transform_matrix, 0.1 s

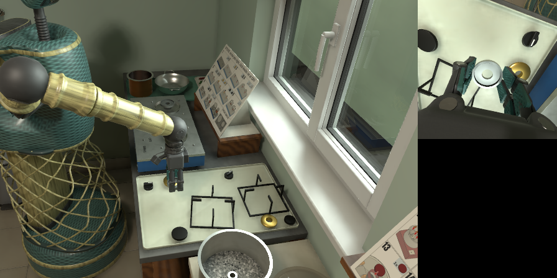R 675 -269 100, 1 0 -100, -44 90 -1, 56. Base. Camera 982 -1244 1006, -16 81 -57, 97 23 5
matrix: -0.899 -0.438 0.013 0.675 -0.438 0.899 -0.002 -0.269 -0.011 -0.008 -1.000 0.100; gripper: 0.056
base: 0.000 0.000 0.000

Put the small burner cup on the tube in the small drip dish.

matrix: -0.898 -0.439 0.009 0.657 -0.439 0.898 0.000 -0.208 -0.008 -0.004 -1.000 0.118; gripper: 0.048
